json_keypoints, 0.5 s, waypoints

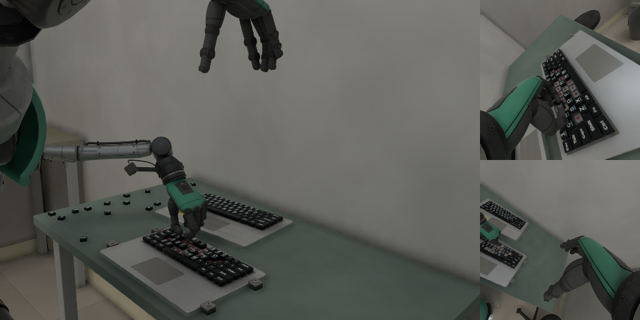R 418 -265 454, 0 0 -100, 100 0 0, 96, tips 15 -12 123, 21 106 124, 4 106 125, -13 107 122, -28 104 102. L 527 13 26, 0 -2 -100, 0 100 -2, 4, tips 18 -32 107, 18 -59 108, 7 -44 69, -10 -40 62, -22 -40 56. Base. Camera -89 -810 500, 67 69 -26, 72 -69 2
{"right": {"points": [418.5, -264.9, 573.8, 360.4, -264.6, 453.9, 476.4, -264.4, 453.8], "thumb": [14.9, -12.0, 123.1], "index": [21.1, 105.6, 124.2], "middle": [3.9, 106.3, 125.3], "ring": [-12.6, 106.7, 121.6], "little": [-28.1, 104.4, 102.2]}, "left": {"points": [526.9, 14.6, 146.0, 526.9, 24.7, 25.8, 527.0, 0.7, 26.2], "thumb": [17.9, -32.3, 106.7], "index": [18.1, -58.9, 108.4], "middle": [6.6, -43.7, 69.3], "ring": [-9.6, -40.4, 61.7], "little": [-21.7, -40.1, 55.7]}, "base": [0.0, 0.0, 0.000]}

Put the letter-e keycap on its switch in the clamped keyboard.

{"right": {"points": [418.6, -264.9, 573.8, 360.4, -264.6, 453.9, 476.4, -264.3, 453.7]}, "left": {"points": [527.3, 16.0, 144.8, 527.4, 24.9, 24.7, 527.6, 3.3, 25.0], "thumb": [17.7, -33.8, 105.4], "index": [18.5, -56.5, 106.9], "middle": [6.5, -43.7, 69.5], "ring": [-9.6, -40.4, 62.4], "little": [-21.5, -40.1, 55.7]}}
